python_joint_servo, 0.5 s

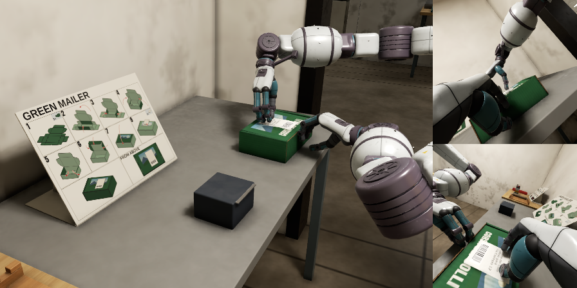R joints 103 19 -76 52 117 -79 -59, 837 -3 101, -26 8 -96, 0 100 9, 30, tips 15 33 153, 30 83 154, 6 83 154. L joints 80 44 -90 123 -29 -68 93, 681 19 49, 66 -14 -73, -72 16 -68, 22, tips 21 -37 153, 30 -79 155, 6 -78 154. Torso joints 431. Base. Camera 323 1223 596, 46 -78 -42, -86 -51 0
right.servo_j([1.792, 0.337, -1.321, 0.912, 2.040, -1.385, -1.034])
right.gripper.move(0.030)
right.move_thumb(0.015, 0.033, 0.153)
right.move_index(0.030, 0.083, 0.154)
right.move_middle(0.006, 0.083, 0.154)
left.servo_j([1.389, 0.765, -1.567, 2.151, -0.506, -1.194, 1.618])
left.gripper.move(0.022)
left.move_thumb(0.021, -0.037, 0.153)
left.move_index(0.030, -0.079, 0.155)
left.move_middle(0.006, -0.078, 0.154)
torso.move(0.431)
base.move(0.000, 0.000, 0.000)

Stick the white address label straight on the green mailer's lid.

right.servo_j([1.745, 0.428, -1.309, 1.113, 2.023, -1.327, -0.944])
right.gripper.move(0.034)
right.move_thumb(0.024, 0.028, 0.155)
left.servo_j([1.391, 0.764, -1.566, 2.147, -0.498, -1.190, 1.618])
left.move_middle(0.006, -0.080, 0.154)
